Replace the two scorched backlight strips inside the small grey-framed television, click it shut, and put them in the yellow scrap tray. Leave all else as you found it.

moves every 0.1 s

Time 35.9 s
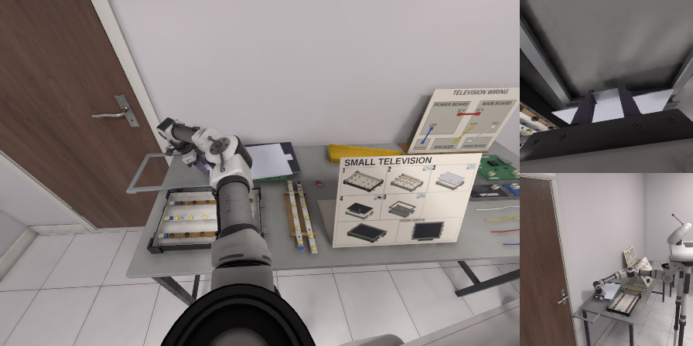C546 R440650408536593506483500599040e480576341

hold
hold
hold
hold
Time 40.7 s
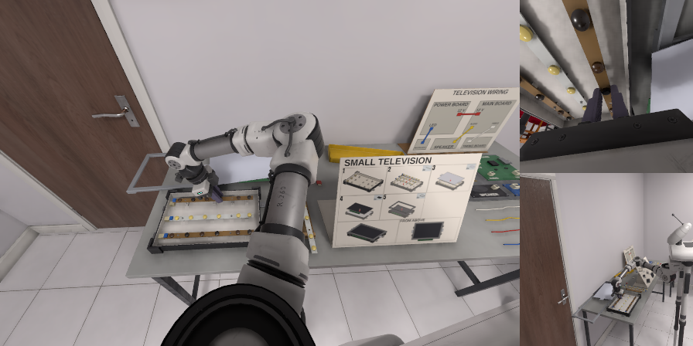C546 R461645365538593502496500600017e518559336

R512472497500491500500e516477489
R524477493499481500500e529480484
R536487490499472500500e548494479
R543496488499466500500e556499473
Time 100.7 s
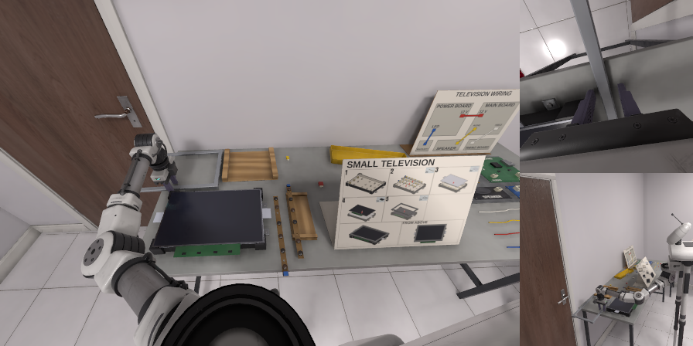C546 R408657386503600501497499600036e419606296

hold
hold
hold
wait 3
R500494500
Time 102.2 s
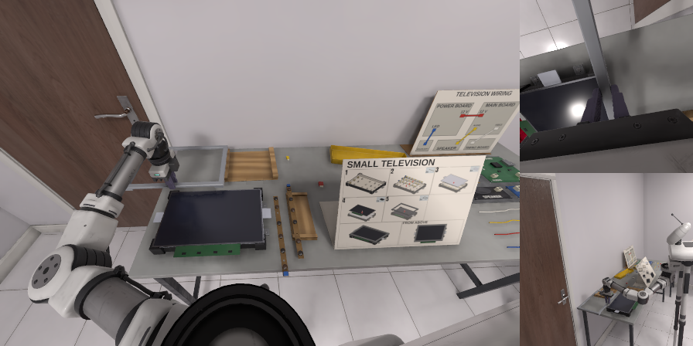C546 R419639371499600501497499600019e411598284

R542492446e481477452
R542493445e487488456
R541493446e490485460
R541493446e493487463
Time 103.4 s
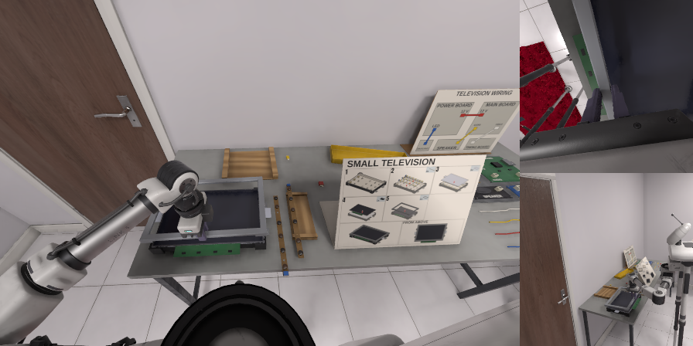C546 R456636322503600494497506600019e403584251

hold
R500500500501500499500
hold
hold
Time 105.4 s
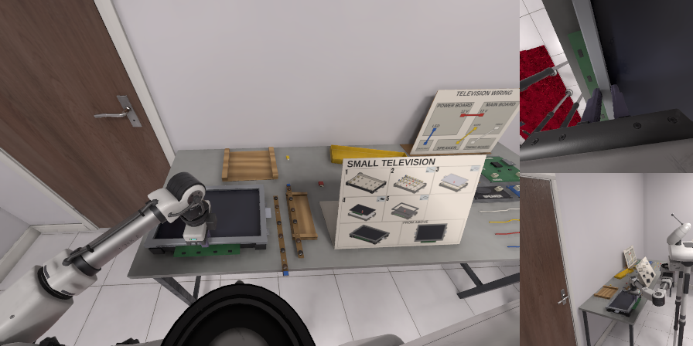C546 R457643320499600495498505600019e403587251

R499504495502501500500
R500505497503500500500
R501504498502500500500
R502502498501499500500
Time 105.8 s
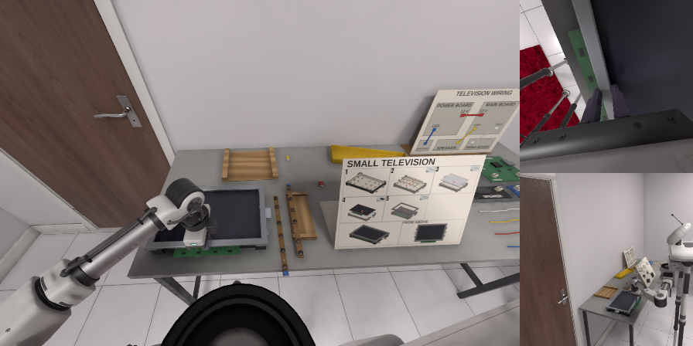C546 R457645319500600498498502600019e403589247

R502501499500499500500
R502501500500499500500
hold
R500502501501500500500
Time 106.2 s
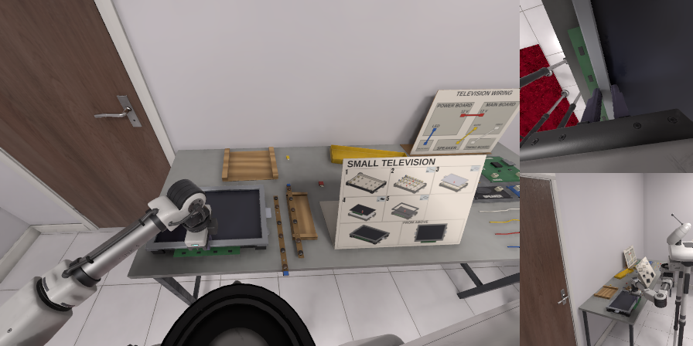C546 R458645319500600499497501600019e403590247

R499502501
R499502501501500500515
hold
hold
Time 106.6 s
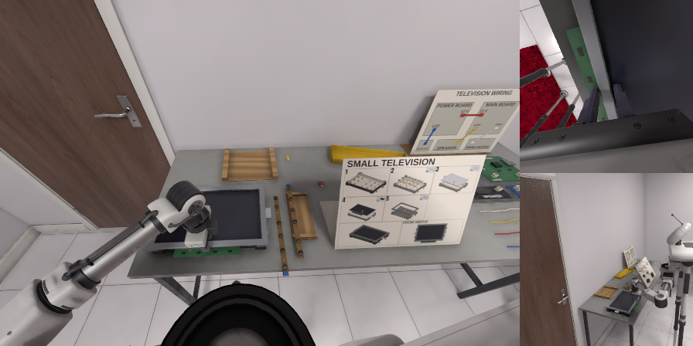C546 R457646320500600500497500600034e403590247

hold
hold
hold
R500487500e499489501
R502474501501502500500
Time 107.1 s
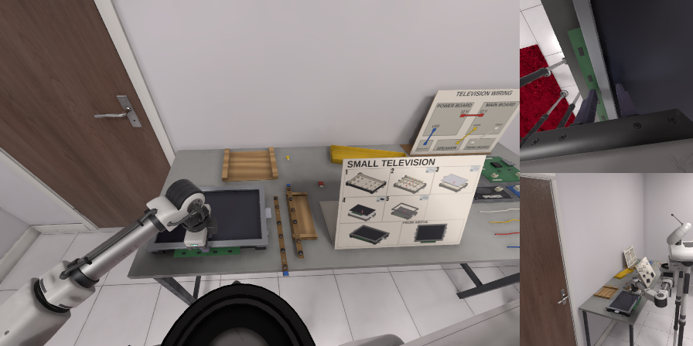C546 R458643320500600500497500600034e403590247

R512468508502509501500
R525472516504517502500
R537482526506524503500
R544492531508529503500
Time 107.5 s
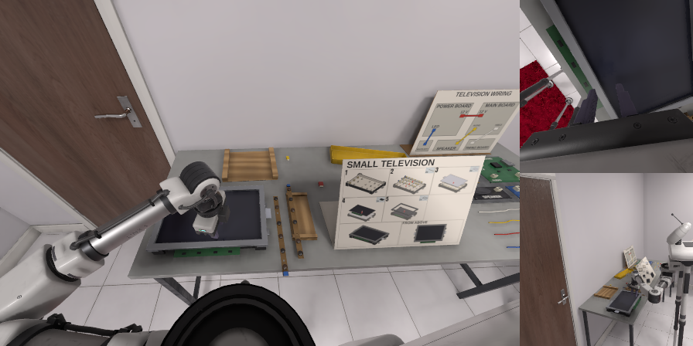C546 R468634327498600507522494597034e403584259

R549498532508531503500e509494561
R550499530508532504500
R550501525508532505500
R551502521508532505500
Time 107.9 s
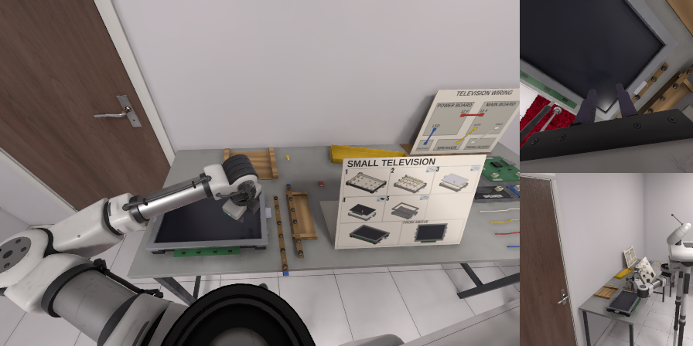C546 R489633338498598519563487577034e408581283

R551505514508531506500
R551506509507531507500
R551508503507530508500e531489551
R551509499507530509500
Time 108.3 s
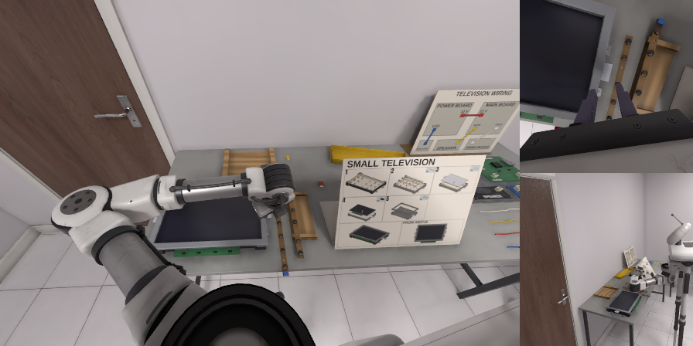C546 R509636341498596529590489542034e420580304

R550510495507529509500
R549510492506528509500
R540508493505523507500
R530506495504517505500e530494524
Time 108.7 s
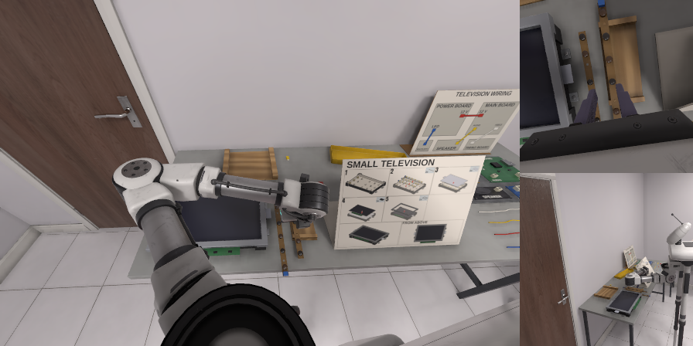C546 R527640338499593538600498506034e436577322

R516503497503509503500
R506501499
hold
hold
hold
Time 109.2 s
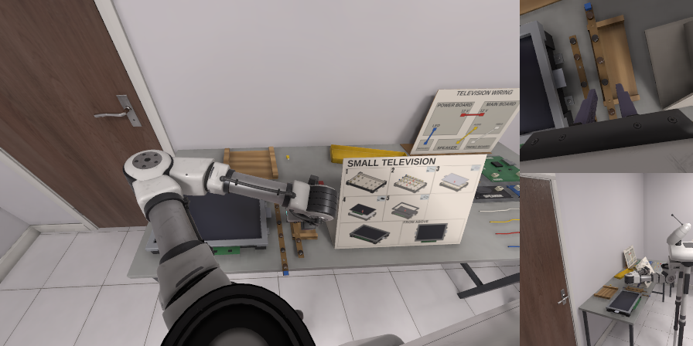C546 R530639338499592540600500501034e441575326

R499511504
R498521508
R498527511
R498525511
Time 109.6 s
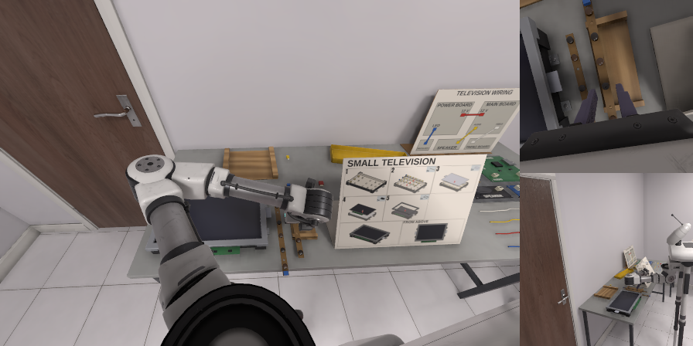C546 R530646341499592539600500501034e441579325

R499519509e500507500
R499512505
R500506502
hold
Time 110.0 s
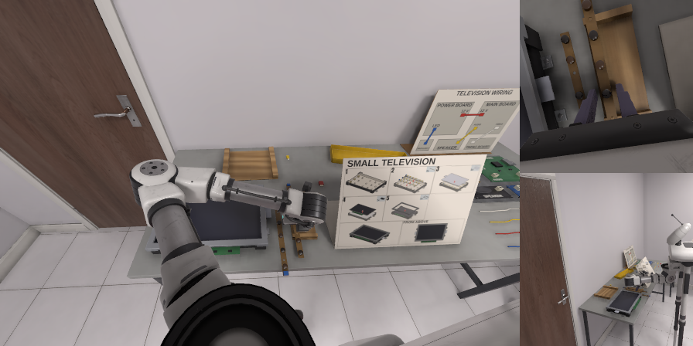C546 R529652343499592540600500501034e441581325

hold
R500500500500499500466
hold
hold
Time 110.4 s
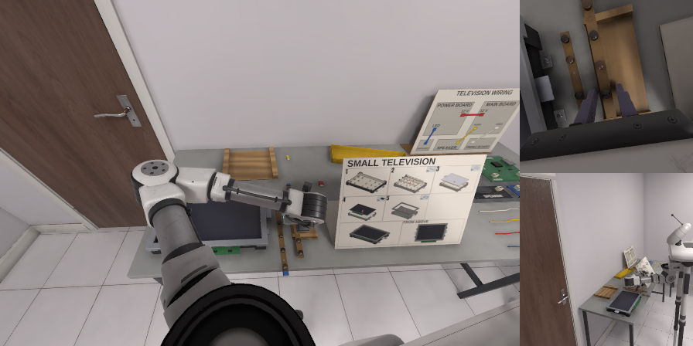C546 R529652343499592540600500502027e441581326

hold
hold
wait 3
R500492500
R500482500
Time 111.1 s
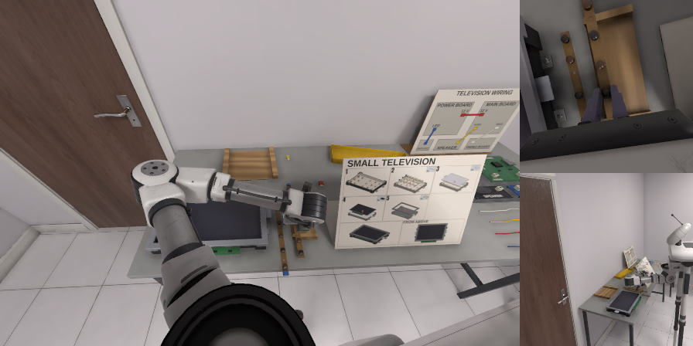C546 R529651343499592539600500502017e441581325

R500469499
R496464501e494478495
R479471509
R460484517500499500500
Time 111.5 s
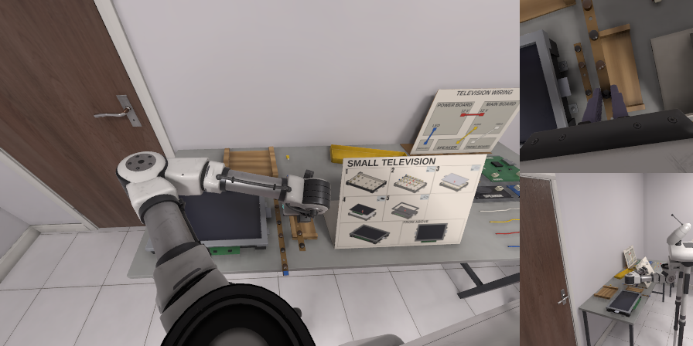C546 R526639344499592540600500502017e437574323

R445493520e450493452
R438496518500499500500e452494445
R435497512e454494438
R435498507e461494436
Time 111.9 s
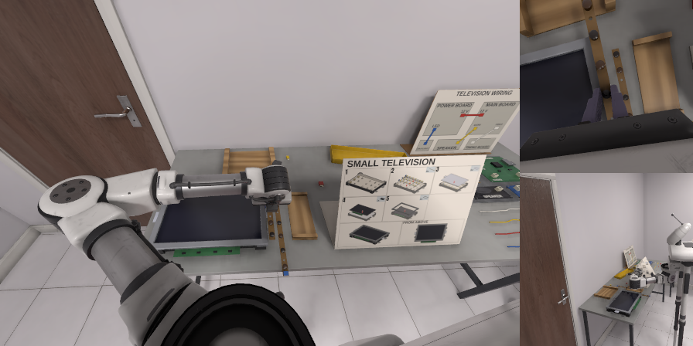C546 R503637351499592539600500503017e417572301

R435497502e466496433
R435496498e472495431
R435496494e477495428
R436497492e484497431
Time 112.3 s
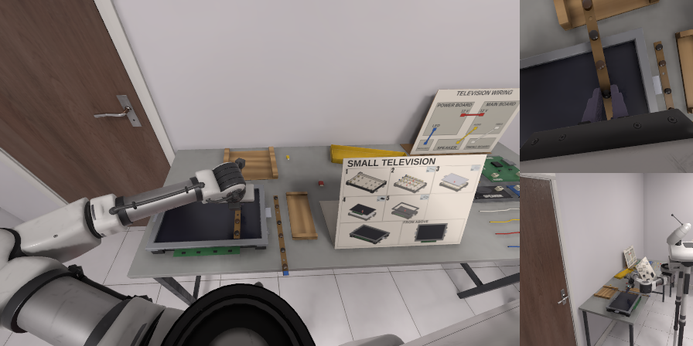C546 R477635351499592539600500503017e406569273

R442499491e491499441
R452502493e495500454
R471511496e497504473
R488517499e499508492
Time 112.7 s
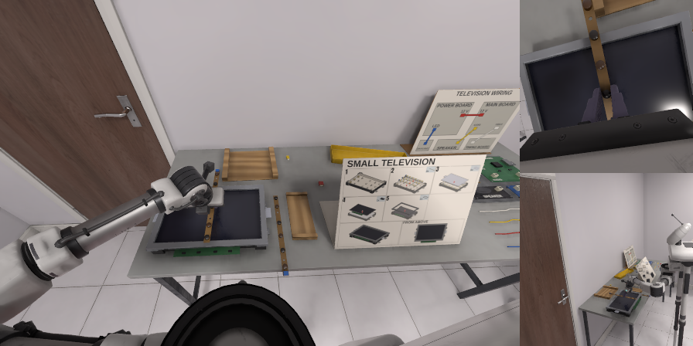C546 R457637349499592539600500503017e403570254

R499514500
hold
hold
hold
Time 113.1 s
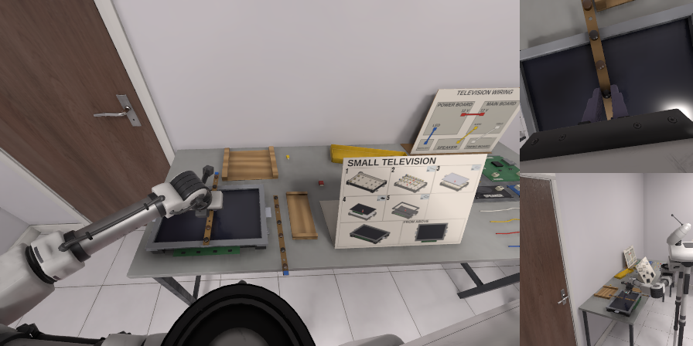C546 R457640349499592539600500503017e403571254

R500500500
R500503500
R500509500
R500512500
R500511500
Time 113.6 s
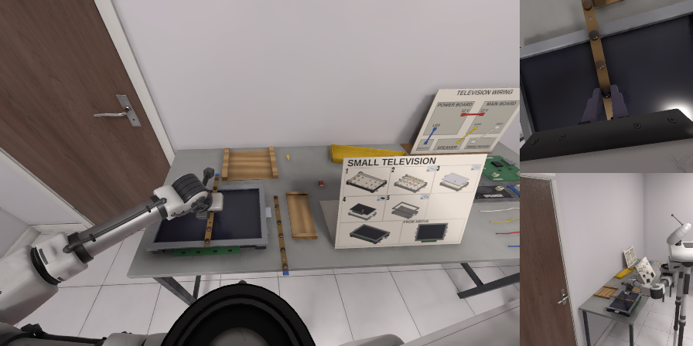C546 R457643348499592539600500503017e403573255

R500508500
R500509500
R500512500
R500515500
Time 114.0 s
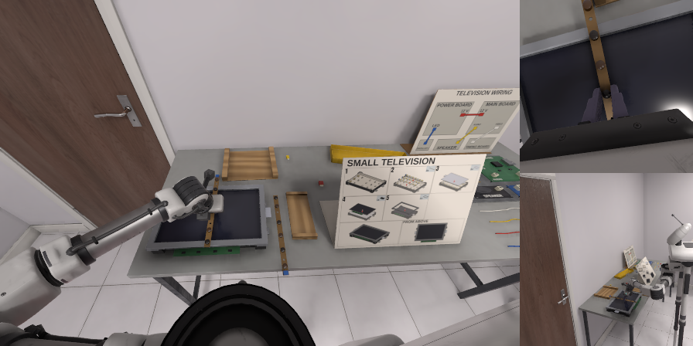C546 R457644349498592540600500503017e402575255

R500515500
hold
hold
hold
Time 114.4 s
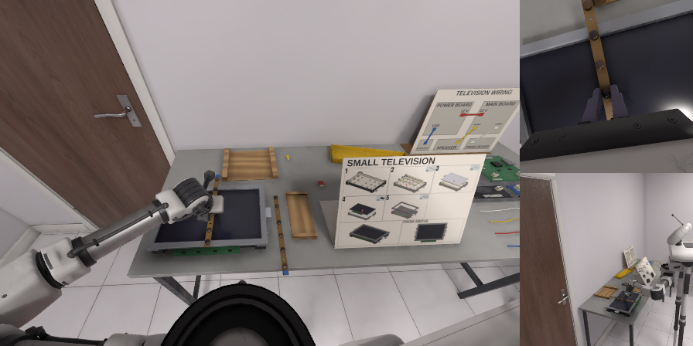C546 R457644349498591541600500503017e402575255

R500504500
R501494500e499491500
R503481501499501500500e501484502
R509470504500504500500e501482505
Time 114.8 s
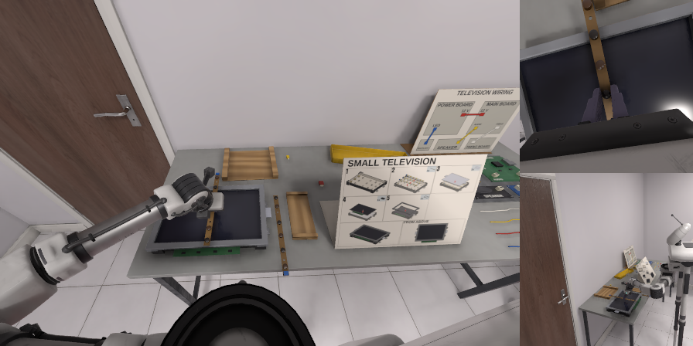C546 R458640349499592539600500502017e403573255

R526477513500511500500e502488523
R545491522500518500500e504495543
R557500527500523500500e507501555
R560500527500524500500e512505559
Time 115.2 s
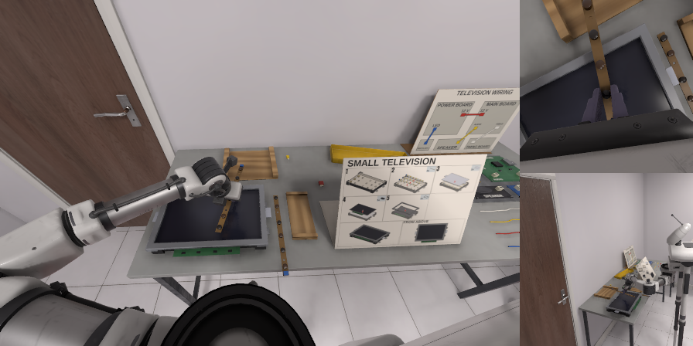C546 R476636357509592538597500477017e405570269

R561499527500525500500e516504559
R561500527501525500500e521504558
R560500528501524499500e525506556
R560499530500524499500e528508555
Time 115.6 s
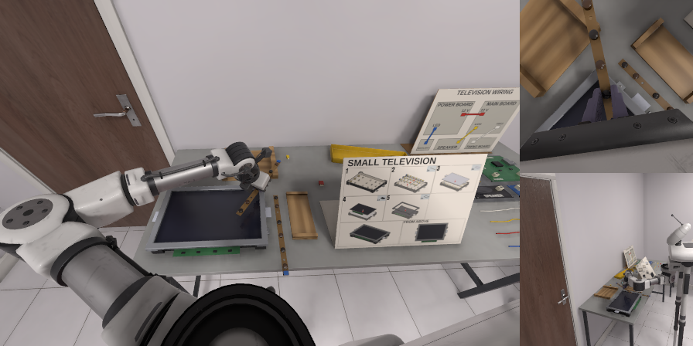C546 R500636368521592533584500445017e413571293

R560499531500525500500e535507556
R561500531501525500500e537509552
R561499531501524500500e541510549
R561498530501524499500
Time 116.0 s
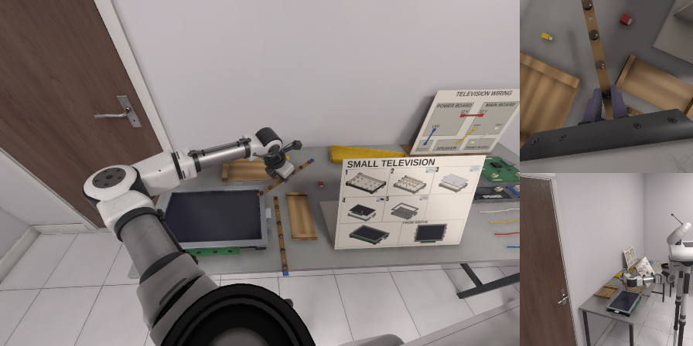C546 R525637380531592523560500420017e428576315

R562500528500525499500
R563500526500525499500
R565501523501525500500e559506537
R566502520501525500500e562503532
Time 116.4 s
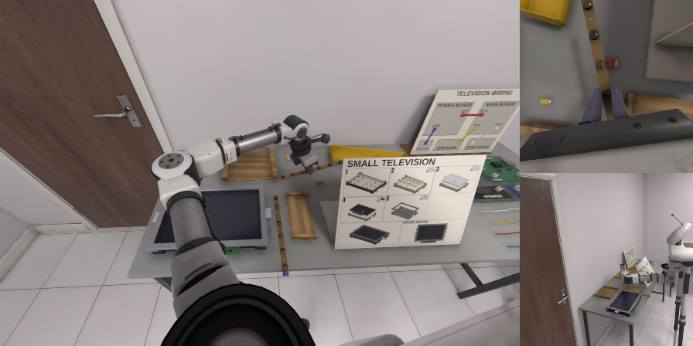C546 R551636390537592511528500404017e450580331

R567502516501525500500e567506528
R567503513501524500500e571509523
R566504510501523500500e572508516
R561504508501521499500e571505511
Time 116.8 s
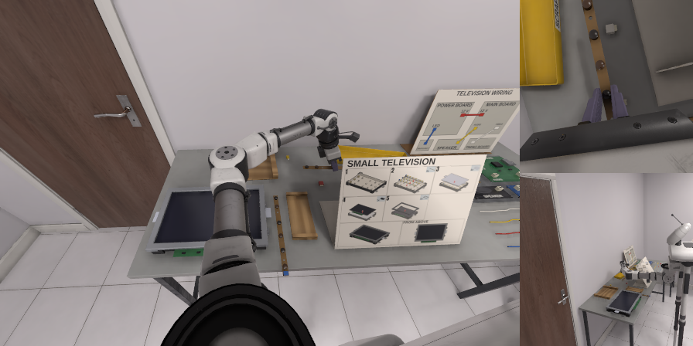C546 R578638394539592497494499400017e479583341

R548503505501516499500
R532503504501511500500
R516500503501506500500
hold
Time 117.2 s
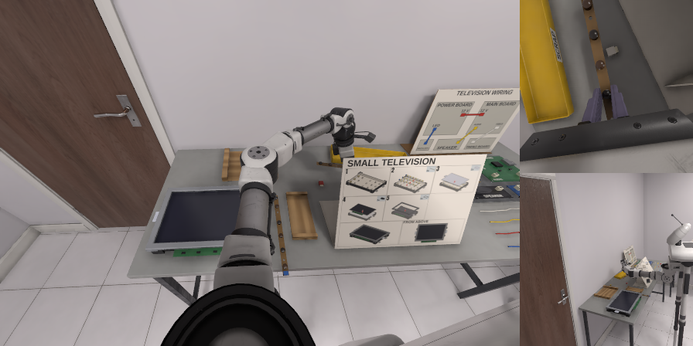C546 R590638396538592492480500402017e498584342

R500500500
hold
hold
B500498500
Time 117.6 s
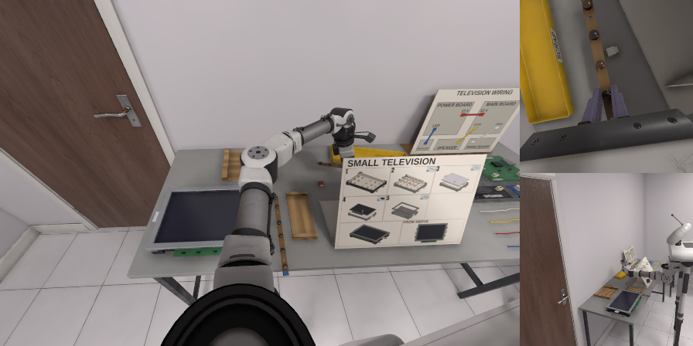C546 R590638396538592493480501402017e498584342

B503492500
B508484500
B512476500
B516469499
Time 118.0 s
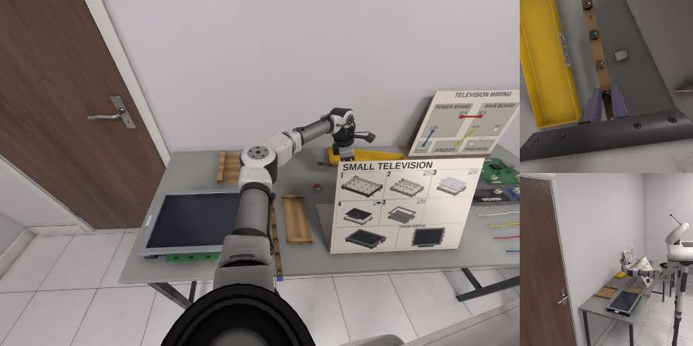C546 R590638396538592493480501402017e496584341

B518464499
B520461499
B521459500
B521459500
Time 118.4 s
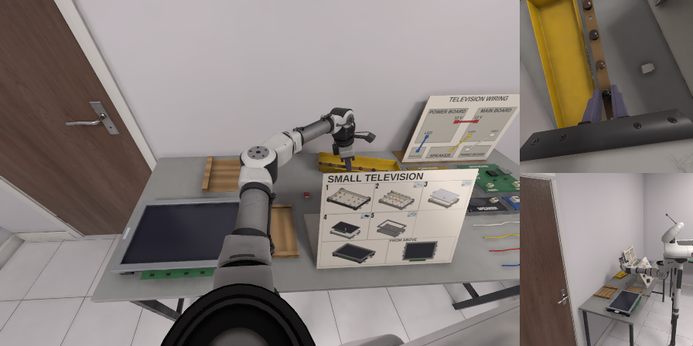C546 R590638396538592493480501402017e496584340

B519462500
B517466499
B514472499
B511479500
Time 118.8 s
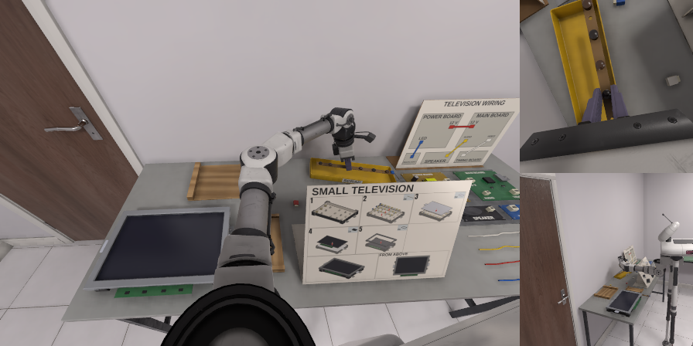C546 R590638395538592493480500402017e496584341

B506487500
hold
hold
hold
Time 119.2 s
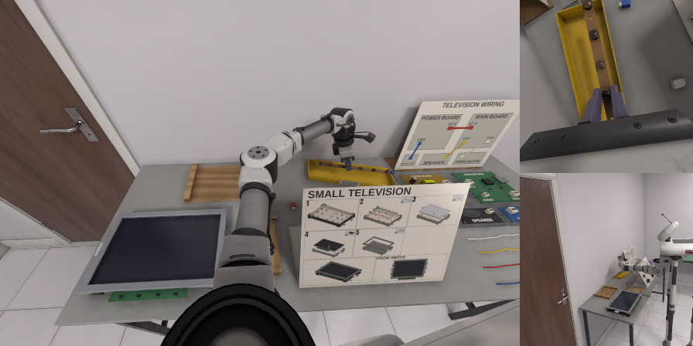C546 R590638396538592493480501402017e498584342

hold
hold
hold
hold
R498509502
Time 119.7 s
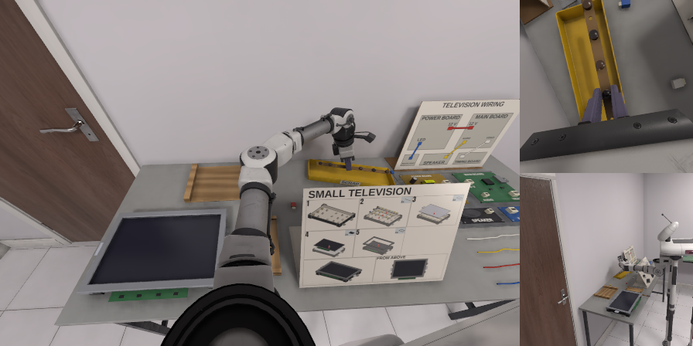C546 R590638396538592493480501402017e498584342

R497519505
R497527505
R498528505
R499526502
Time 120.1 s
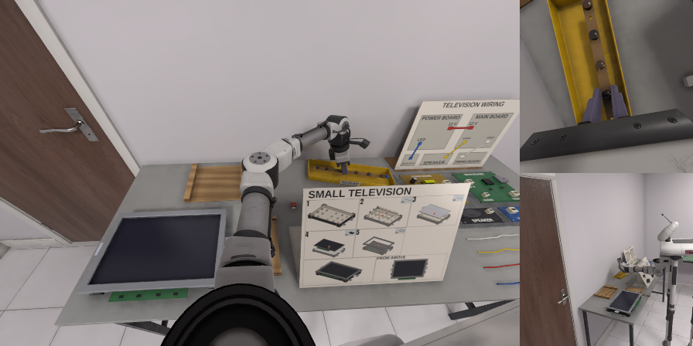C546 R589648397538592492480500402017e499589341

R499521501
R500515500
R500511500
Re502499501
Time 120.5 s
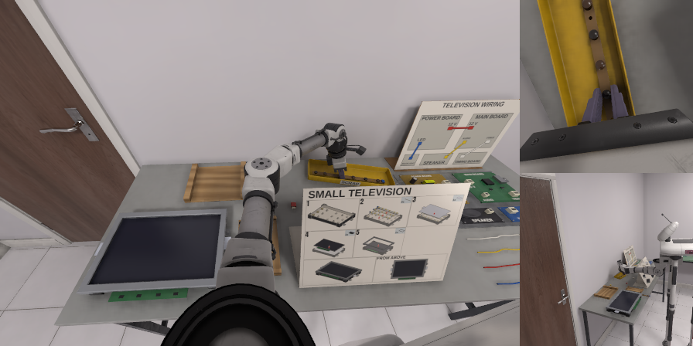C546 R589654397538592493480501402017e500593341

hold
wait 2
R500500500500500500511
hold
hold
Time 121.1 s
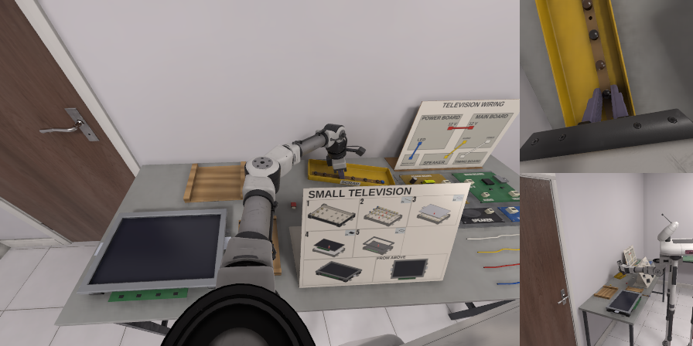C546 R589655397538592492480500402017e500592341

hold
hold
hold
R499493501
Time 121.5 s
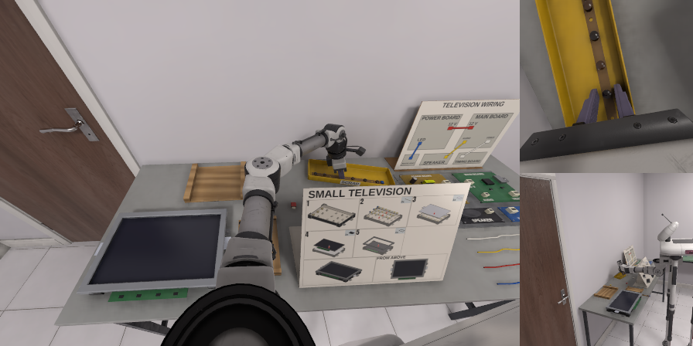C546 R589655397538592492480500402028e500592341

R498481501
R494468500500500500504
R490460497500502500500
R478464491500507500500e474482502
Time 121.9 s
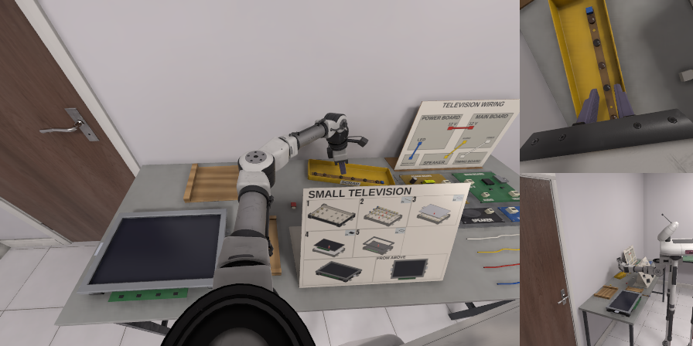C546 R586642397538592492478501402028e496587342

R461475482501513500500e456486500
R446487475501518501500
R439493471500521501500
R438497469500522501500e444502488
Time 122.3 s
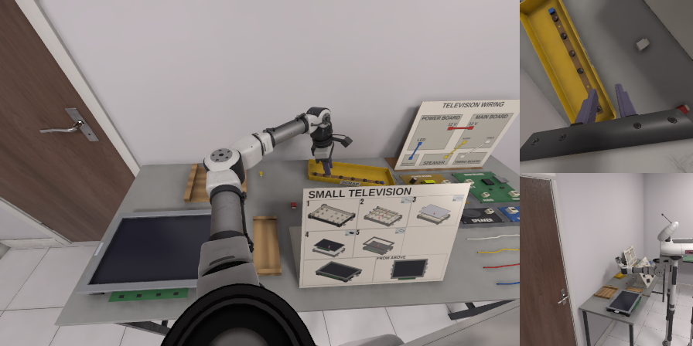C546 R565636387534593484455501411032e476584340

R437498468500522501500e446502485
R437499467500522501500e448500482
R437500466500523501500e449503478
R439502466500523501500e455503478
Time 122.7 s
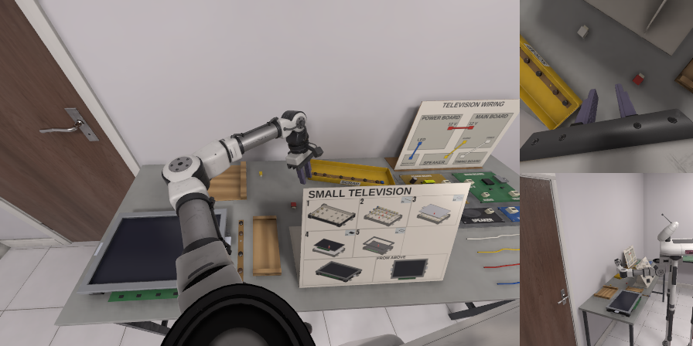C546 R539636374527593476430502429032e454584333

R443503467500521501500e458503476
R447504467500520501500e463502476
R449506467500520501500e464502474
R451507468500520501500e465503472
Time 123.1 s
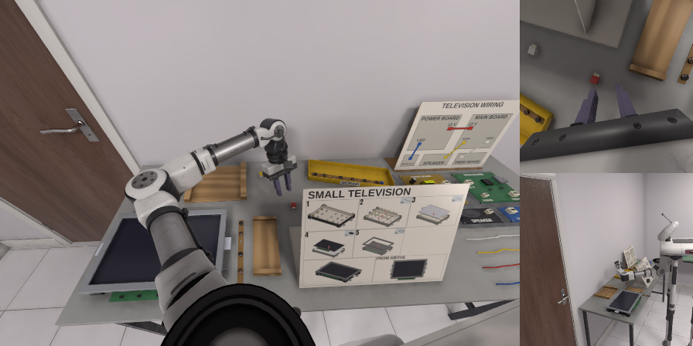C546 R518638362519594470413502450032e438586323

R452508467500519501500e467502471
R452508467500519501500e469501470
R453509466500519501500e471503468
R453509467500519501500e472503466
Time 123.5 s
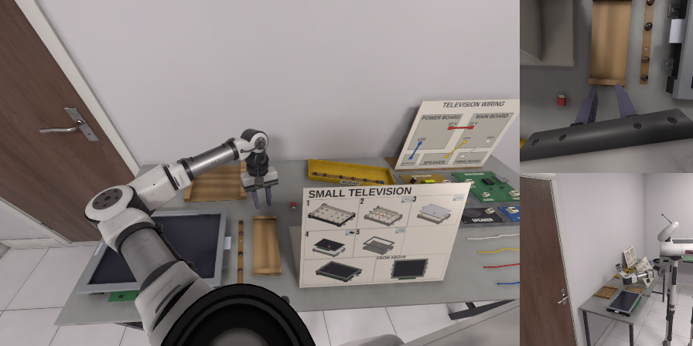C546 R499641348510594467403501475032e425587311

R454508467500519501500e473501464
R459509470500517501500e476493467
R468506477500513501500e482485474
R480504486500508501500e489482484
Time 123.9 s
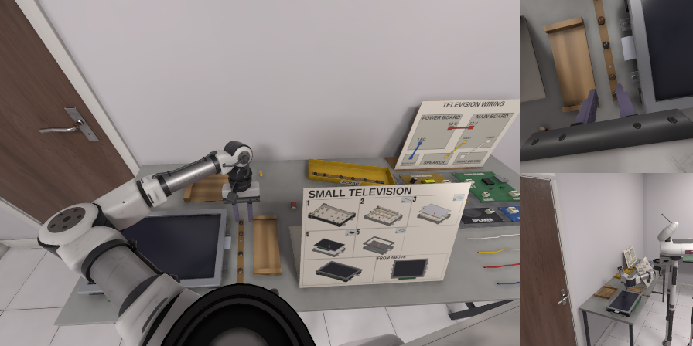C546 R484643338502594466400500495032e415584298

R491501494e495487493
R498501498500501500500e499496498
hold
hold
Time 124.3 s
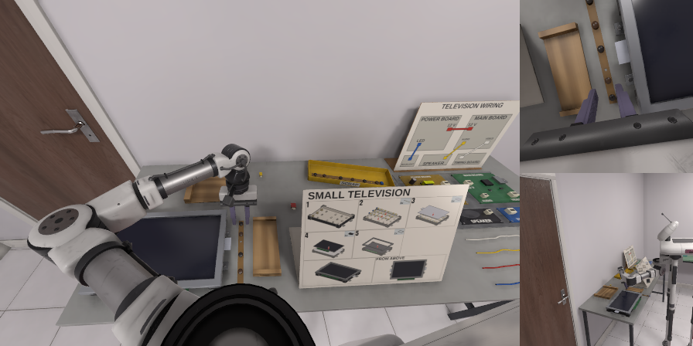C546 R482645337501594466400500497032e414583296

R499511496
R498521493
R498527490500499500500
R498525491
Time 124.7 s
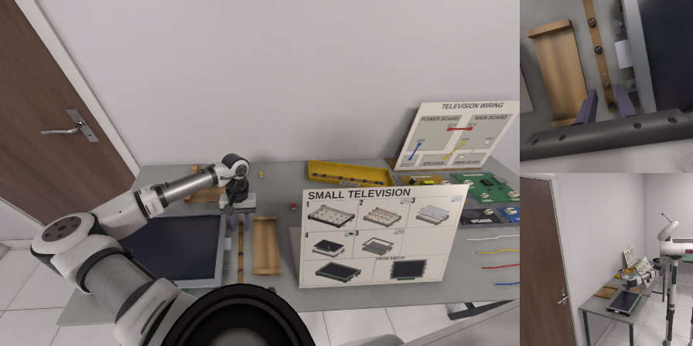C546 R482653334501594466400500496032e413587294

R499520493
R499513495e499503497
R500506497
hold
